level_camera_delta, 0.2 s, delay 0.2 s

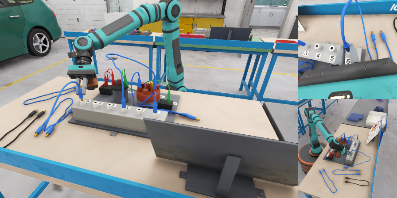R -289 353 669, 5 65 -76, -100 0 -7, 14. Base. Camera 485, 0 50 87, 100 0 0

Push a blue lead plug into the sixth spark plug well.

R501509500500500500486 B500500500
